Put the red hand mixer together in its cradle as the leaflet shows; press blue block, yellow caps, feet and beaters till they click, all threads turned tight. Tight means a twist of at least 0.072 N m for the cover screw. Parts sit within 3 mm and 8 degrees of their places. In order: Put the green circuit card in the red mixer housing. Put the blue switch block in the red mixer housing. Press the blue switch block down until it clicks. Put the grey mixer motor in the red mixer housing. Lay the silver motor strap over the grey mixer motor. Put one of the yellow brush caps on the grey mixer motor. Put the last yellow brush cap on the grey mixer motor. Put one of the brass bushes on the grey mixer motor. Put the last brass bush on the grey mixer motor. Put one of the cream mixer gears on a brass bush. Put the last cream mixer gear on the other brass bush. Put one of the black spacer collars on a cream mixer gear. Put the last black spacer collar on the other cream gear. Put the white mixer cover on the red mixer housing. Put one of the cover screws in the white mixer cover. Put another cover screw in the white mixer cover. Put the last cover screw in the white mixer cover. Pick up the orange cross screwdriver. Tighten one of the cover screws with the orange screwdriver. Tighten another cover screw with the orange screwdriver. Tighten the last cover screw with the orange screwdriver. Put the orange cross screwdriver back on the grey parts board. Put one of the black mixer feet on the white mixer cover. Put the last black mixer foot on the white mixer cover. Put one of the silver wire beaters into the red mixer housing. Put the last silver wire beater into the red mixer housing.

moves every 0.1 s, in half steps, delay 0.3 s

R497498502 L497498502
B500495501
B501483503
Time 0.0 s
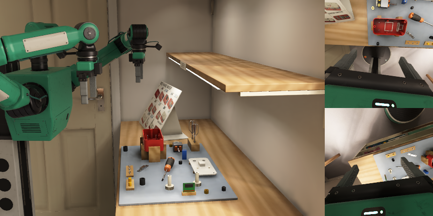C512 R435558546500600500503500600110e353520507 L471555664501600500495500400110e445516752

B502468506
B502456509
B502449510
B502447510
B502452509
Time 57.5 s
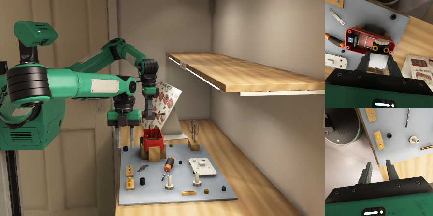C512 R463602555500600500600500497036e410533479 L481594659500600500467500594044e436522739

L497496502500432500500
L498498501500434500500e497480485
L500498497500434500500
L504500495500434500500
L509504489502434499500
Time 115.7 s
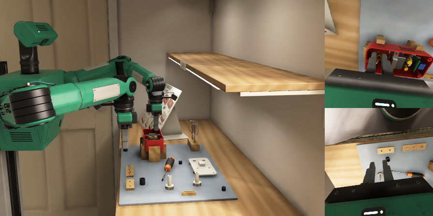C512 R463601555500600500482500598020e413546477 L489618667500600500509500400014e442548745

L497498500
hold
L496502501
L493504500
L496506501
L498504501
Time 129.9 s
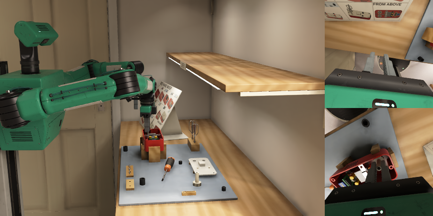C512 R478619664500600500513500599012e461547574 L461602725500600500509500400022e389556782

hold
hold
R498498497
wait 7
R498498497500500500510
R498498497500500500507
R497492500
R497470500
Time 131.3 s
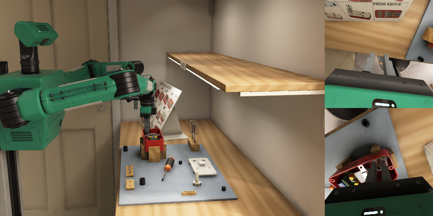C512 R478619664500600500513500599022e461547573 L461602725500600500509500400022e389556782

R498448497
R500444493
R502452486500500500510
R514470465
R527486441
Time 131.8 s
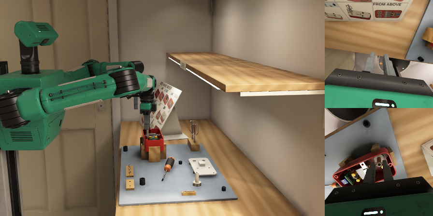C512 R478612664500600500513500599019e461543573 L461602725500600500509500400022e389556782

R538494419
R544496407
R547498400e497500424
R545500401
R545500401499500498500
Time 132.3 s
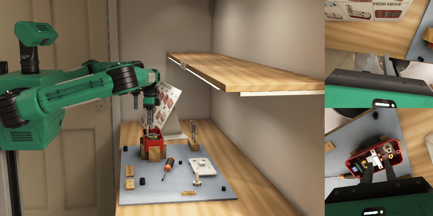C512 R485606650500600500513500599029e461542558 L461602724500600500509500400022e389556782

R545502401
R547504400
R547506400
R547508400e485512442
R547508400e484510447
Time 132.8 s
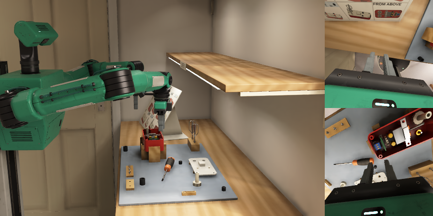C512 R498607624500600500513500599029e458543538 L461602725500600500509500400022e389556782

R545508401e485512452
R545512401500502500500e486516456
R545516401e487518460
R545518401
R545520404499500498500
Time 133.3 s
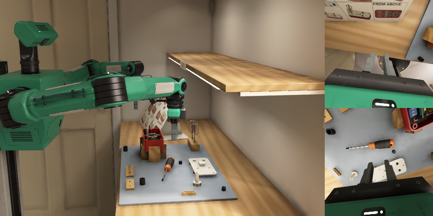C512 R511609598500600500513500599029e454546522 L461601725500600500509500400022e389556782

R543528408
R537536414
R531542429
R521546450
R510542476
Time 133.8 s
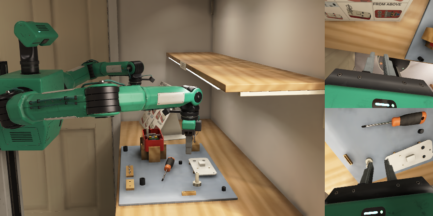C512 R524616572500600500513500599029e451553514 L461601724500600500509500400022e389556782

R501526492
hold
hold
hold
hold
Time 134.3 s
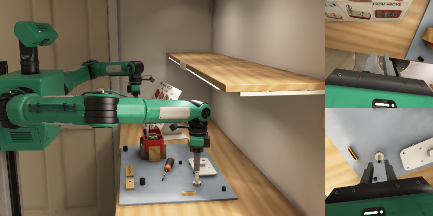C512 R528625564500600500513500599029e451557512 L461602724500600500509500400022e389556782

hold
hold
R498498501
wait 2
R499502498
R499516498
R499532498
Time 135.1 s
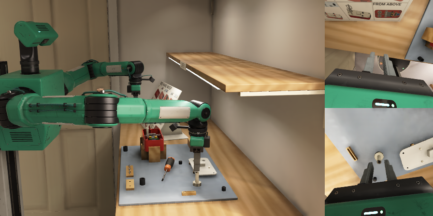C512 R528625564500600500513500599029e451557513 L461602724500600500509500400022e389556782

R499540498e506518508
R499536498e507514510
R497520500
hold
hold
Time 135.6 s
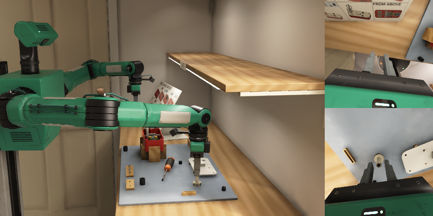C512 R528632564500600500513500599029e452561513 L461602724500600500509500400022e389556782

R499498498500500500471
R499498498
hold
hold
hold
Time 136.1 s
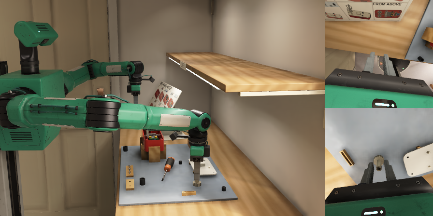C512 R528634564500600500513500599012e452561514 L461601724500600500509500400022e389556782

hold
R487472507
R475446520
R463432541
R453432561
R451436579
R452446588
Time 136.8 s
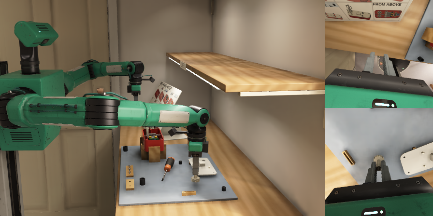C512 R525627567500600500513500599012e451556512 L461602724500600500509500400022e389556782

R454454594e515468541
R455462596
R456466597
R458470599
R462472601
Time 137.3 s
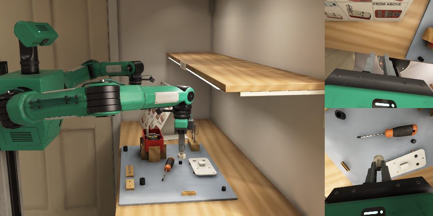C512 R511612593500600499513501599012e453547520 L461602725500600500509500400022e389556782

R461476604
R461480604e517484576
R461482604e515486580
R464484604e513490584
R464488604e511496588
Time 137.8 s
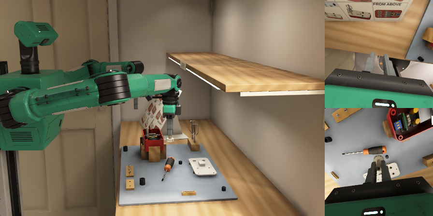C512 R501605621500600499513501599012e458543538 L461602725500600500509500400022e389556782

R465492606e507500593
R467496605503500500500e505506593
R469502601e501508595
R471510590
R479520564
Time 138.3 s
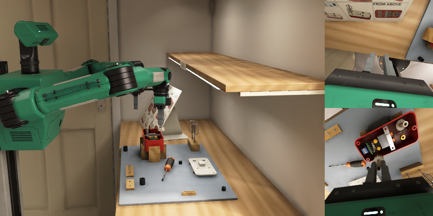C512 R492603650500600500514500599012e461541562 L461602725500600500509500400022e389556782

R490524537
R496516515
R497504502500500500500
hold
hold
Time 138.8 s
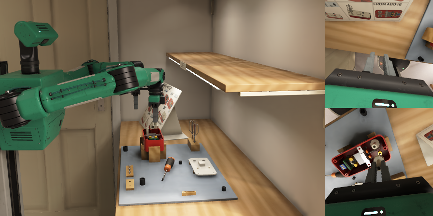C512 R488608665500600500514500599012e460544576 L461602725500600500509500400022e390556782

R499510498
R500524497
R500528497
R498524497
R496514498
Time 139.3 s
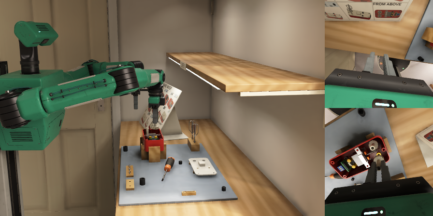C512 R488610666500600500513500599012e461546577 L461602725500600500509500400022e389556782

hold
hold
hold
hold
hold
R496502498
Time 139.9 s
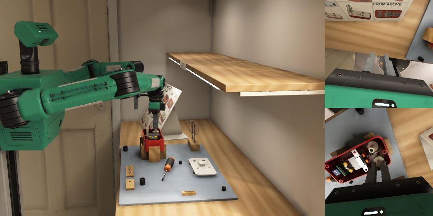C512 R488614665500600500513500599012e461547577 L461602725500600500509500400022e389556782

R496504498
R499504498
R500504497
hold
R499502498
R497504500
R496508498
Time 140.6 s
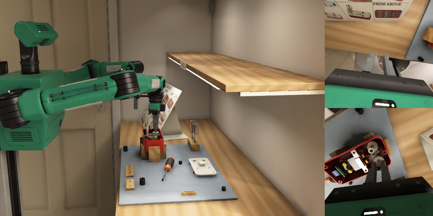C512 R488616665500600500513500599012e461548577 L461602725500600500509500400022e389556782

R498508497
R498508497
R498510497
R499508498
hold
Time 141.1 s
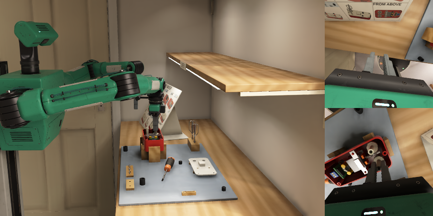C512 R488618665500600500513500599012e461549577 L461602725500600500509500400022e389556782

hold
hold
R496498498500500500510
R496498498500500500507
hold
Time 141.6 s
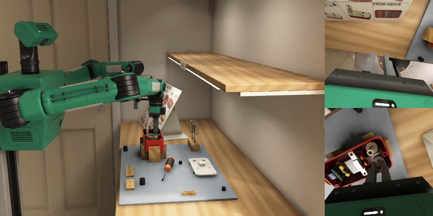C512 R488619666500600500513500599012e461550577 L461602725500600500509500400022e389556782

hold
R498484497
R498460497
R496448488
R495456472
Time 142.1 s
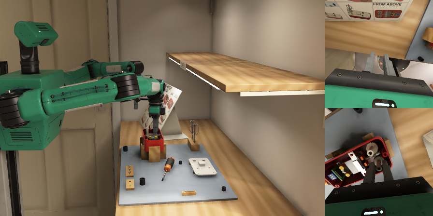C512 R488618665500600500513500599019e461550577 L461602725500600500509500400022e389556782

R493468446500500500518
R492478420e501478426
R489484405e498478411
R487488396
R486492394500500500500
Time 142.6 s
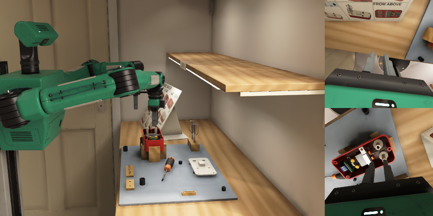C512 R487609658500600500513500599037e461543566 L461602725500600500509500400022e389556782

R487496396
R487500396
R488504393e475498407
R488506393
R486508394499500498500
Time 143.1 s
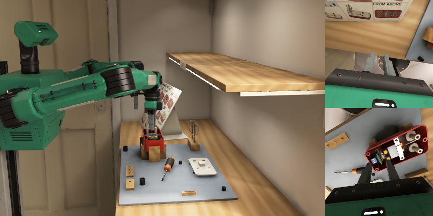C512 R484607630500600500513500599037e458541538 L461602724500600500509500400022e389556782

R487512396
R487516396
R489520395e456514418
R487524396e453514423
R487530399e451524424
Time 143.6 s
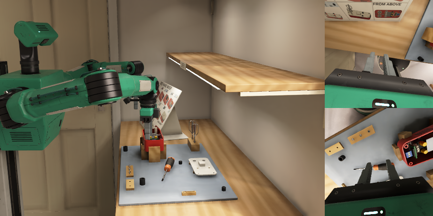C512 R481610599501600500513499599037e448543513 L461602725500600500509500400022e389556782

R488538403e451528432
R490548414498502501500
R491558428
R493560449
R495556472499500498500
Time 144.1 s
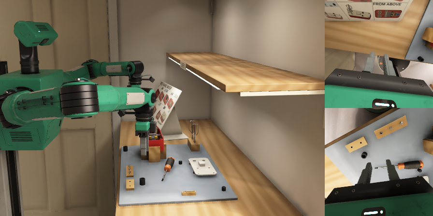C512 R478618576500600501513499599037e435549493 L461602724500600500509500400022e389556782

R497542490
R498520497
hold
hold
R496510501
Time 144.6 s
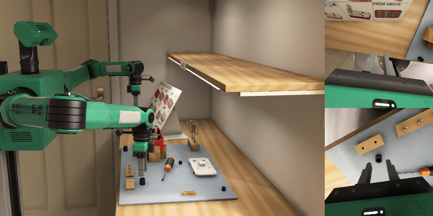C512 R477633566500600500514500599037e431555488 L461601724500600500509500400022e389556782

R493524500
R494532499e509506509
R497530500e509506509
R500516500e506506505
Re502508499
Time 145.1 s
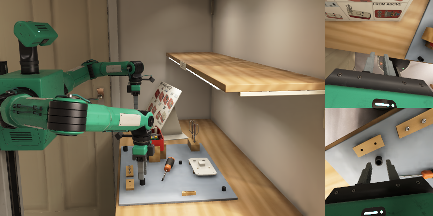C512 R476636567500600500514500599037e432556489 L461602724500600500509500400022e389556782

hold
R496500498
hold
R499498498500500500463
R499498498
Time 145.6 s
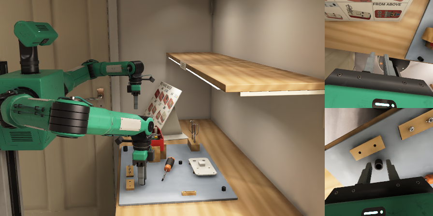C512 R477639567500600500514500599037e432558489 L461601724500600500509500400022e389556782

hold
hold
hold
hold
R498470504
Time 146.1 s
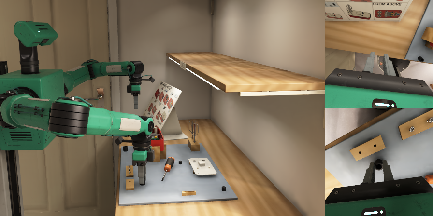C512 R476639566500600500514500599020e432558489 L461602724500600500509500400022e389556782

R498440511
R498426531500498500500
R499426550500496500500e525464531
R499432572500494500500e540458553
R500442586500492500500
R499452594501492502500
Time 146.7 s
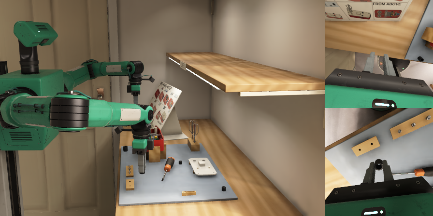C512 R476626573500600500513500599020e434552492 L461601724500600500509500400022e389556782

R499460599501492502500
R499468599502492499500
R499472602502492499500e546478588
R499476602502492499500
R500480603500492500500
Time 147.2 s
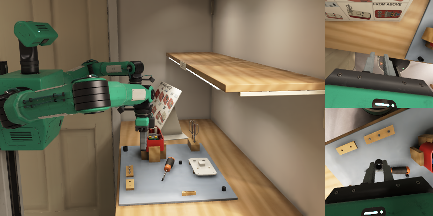C512 R477614598500600500505500600020e448544511 L461602724500600500509500400022e389556782

R499484602501492502500
R499486602503492500500
R499488602502492499500e524496596
R499490602502492499500e519496599
R500492603502492499500e515502600
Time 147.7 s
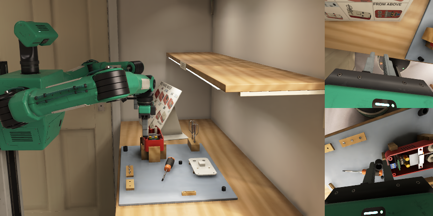C512 R478609626499600500498500600020e457541536 L461602725500600500509500400022e389556782

R499496602502492499500
R498498597502492499500
R497502586502494499500
R498508563502496499500
R499512540502496499500
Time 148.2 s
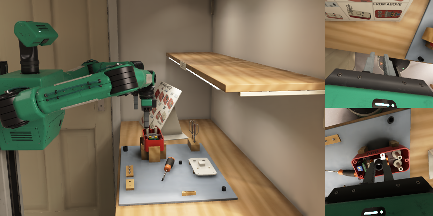C512 R478608654500600500490500600020e461542563 L461602725500600500509500400022e389556782

R500508517
hold
R498498497500500500500
hold
hold
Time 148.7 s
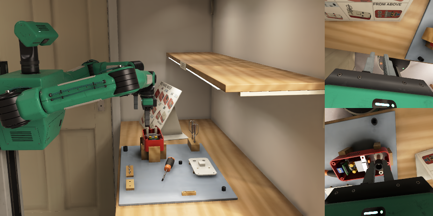C512 R478610664500600500488500599020e461544573 L461602724500600500509500400022e389556782

R496502498
R495504496
R497504495
R498504497
R499504498
R499504498
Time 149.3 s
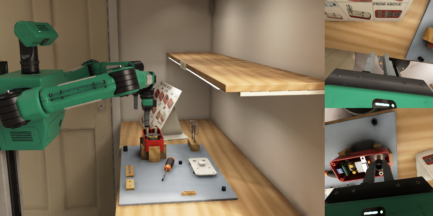C512 R478611664500600500488500599020e461545573 L461602725500600500509500400022e389556782

R499504498
R498506497
R498508497
R499498498
hold
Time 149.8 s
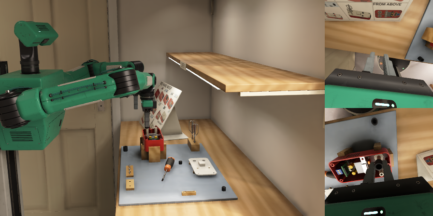C512 R478612664500600500488500599020e461545573 L461601725500600500509500400022e389556782

hold
hold
hold
hold
R498498497
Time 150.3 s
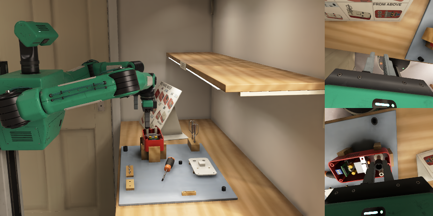C512 R478612664500600500488500599020e461545573 L461602725500600500509500400022e389556782

R498496497
R498494497
R496496498
R496500498
R499504498
R499508498
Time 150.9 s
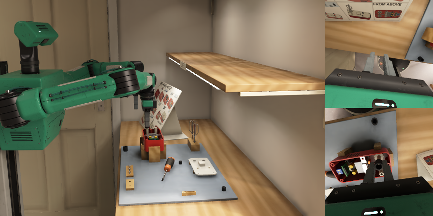C512 R478611664500600500488500599020e461545573 L461602725500600500509500400022e389556782

R498510497
R499498498
R499498498
hold
hold
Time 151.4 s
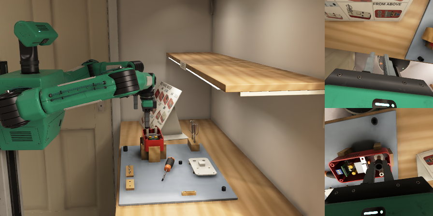C512 R478612664501600500488500599020e461545573 L461601724500600500509500400022e389556782

hold
hold
hold
R496496498
hold
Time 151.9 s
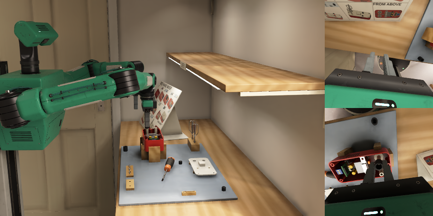C512 R478612664500600500488500599020e461546573 L461602724500600500509500400022e389556782

R498496497
hold
R499502498
R499506498
R496510498
R496512498
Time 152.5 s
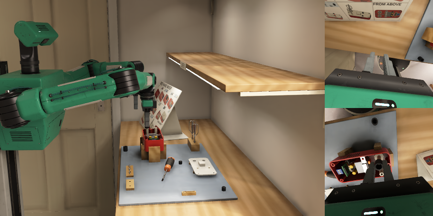C512 R478612664500600500488500599020e461545573 L461602725500600500509500400022e389556782

R499498498
hold
hold
hold
hold
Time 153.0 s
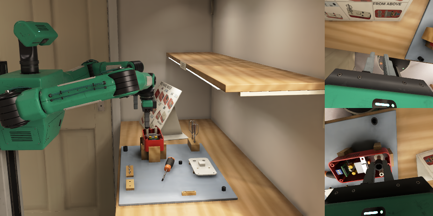C512 R478612664500600500488500599020e461546573 L461602725500600500509500400022e389556782

R498498497
hold
hold
R498500497
hold
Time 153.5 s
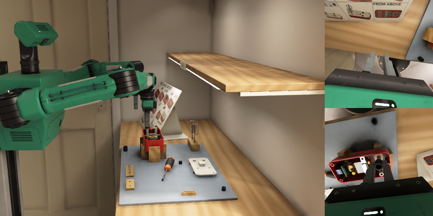C512 R478612664500600500488500599020e461546573 L461602725500600500509500400022e389556782

R499502498
R497502500
hold
R496502498
hold
R497502495
hold
